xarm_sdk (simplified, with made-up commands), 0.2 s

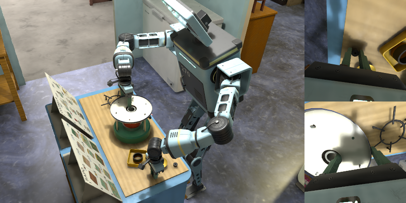R 484 -75 192, 0 1 -100, 1 -100 -1, 90. L 512 352 29, 0 0 -100, 1 -100 0, 22. Base. Camera 937 1118 1247, -36 -68 -64, -89 45 2
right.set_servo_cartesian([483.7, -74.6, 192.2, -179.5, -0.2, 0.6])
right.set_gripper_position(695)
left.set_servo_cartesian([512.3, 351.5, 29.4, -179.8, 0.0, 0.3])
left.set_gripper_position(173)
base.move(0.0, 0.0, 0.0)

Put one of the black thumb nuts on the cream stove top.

right.set_servo_cartesian([483.6, -74.2, 191.6, -179.5, -0.2, 0.6])
right.set_gripper_position(811)
left.set_servo_cartesian([512.3, 351.6, 29.5, -179.8, 0.0, 0.3])
left.set_gripper_position(0)
